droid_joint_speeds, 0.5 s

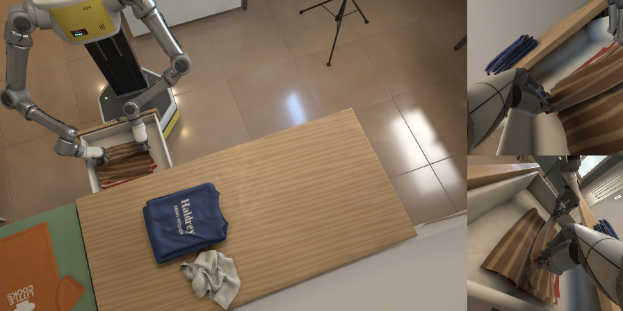R joints 24 39 -41 96 66 -53 -56, 594 -181 734, 24 1 -97, 7 100 2, 0, tips 17 40 135, 25 53 135, 7 55 137, -12 51 131. L joints 36 27 -81 92 -13 -71 97, 592 40 735, 23 0 -97, -97 -1 -23, 0, tips 18 -47 134, 26 -59 137, 5 -53 136, -11 -51 132. Torso joints 773. Base. Camera 1356 283 2459, -31 11 -94, 32 95 0

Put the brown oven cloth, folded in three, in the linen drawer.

[-0.14, 0.01, -0.01, 0.08, -0.12, 0.13, -0.03, 1.00, 0.000, 0.000, 0.000, 0.000, 0.000, 0.000, 0.000, 0.000, 0.000, 0.000, 0.000, 0.000, -0.11, -0.03, -0.05, -0.04, -0.23, 0.00, 0.10, 1.00, 0.000, 0.000, 0.000, 0.000, 0.000, 0.000, 0.000, 0.000, 0.000, 0.000, 0.000, 0.000, 0.000, 0.000, 0.000, 0.000]
